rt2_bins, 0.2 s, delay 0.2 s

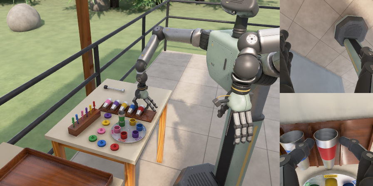R 466 -328 40, -1 0 -100, -83 56 0, 45, tips 0 -32 145, 23 102 129, 0 31 146, -23 102 129. L 337 447 438, 0 0 -100, 0 -100 0, 126, tips 0 76 145, 23 -74 147, 0 -74 147, -23 -74 147. Base. Camera 834 1042 974, -22 -84 -50, -97 24 1

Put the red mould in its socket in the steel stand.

0 128 128 128 128 128 128 169 128 130 128 128 128 128 128 126 128 128 128 128 128 128 128 128 128 128 0 128 128 128 128 128 128 128 128 128 128 128 128 128 128 128
